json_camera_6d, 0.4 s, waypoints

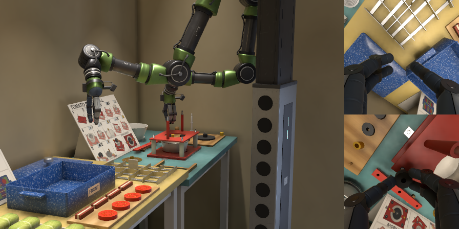R -17 30 2305, 0 99 16, 43 15 -89, 18, tips 0 -17 144, 12 19 146, -12 18 146. L -283 17 1672, 0 99 16, 36 15 -92, 27, tips 0 23 145, 12 -21 147, -12 -21 147. Base. Camera 536, 0 -99 -16
{"right": {"position": [-0.017, 0.030, 2.305], "rotation": [0.905, -0.069, 0.420, 0.426, 0.147, -0.893], "gripper": 0.018, "thumb": [0.000, -0.017, 0.144], "index": [0.012, 0.019, 0.146], "middle": [-0.012, 0.018, 0.146]}, "left": {"position": [-0.283, 0.017, 1.672], "rotation": [0.931, -0.055, 0.360, 0.364, 0.148, -0.919], "gripper": 0.027, "thumb": [0.000, 0.023, 0.145], "index": [0.012, -0.021, 0.147], "middle": [-0.012, -0.021, 0.147]}, "base": [0.000, 0.000, 0.000]}

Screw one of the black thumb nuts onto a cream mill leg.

{"right": {"position": [-0.017, 0.058, 2.310], "rotation": [0.905, -0.074, 0.419, 0.426, 0.144, -0.893], "gripper": 0.003, "thumb": [0.000, 0.001, 0.136], "index": [0.012, 0.002, 0.140], "middle": [-0.012, 0.002, 0.140]}, "left": {"position": [-0.283, 0.017, 1.672], "rotation": [0.931, -0.060, 0.359, 0.364, 0.142, -0.920], "gripper": 0.026, "thumb": [0.000, 0.022, 0.146], "index": [0.012, -0.021, 0.147], "middle": [-0.012, -0.021, 0.147]}, "base": [0.000, 0.000, 0.000]}
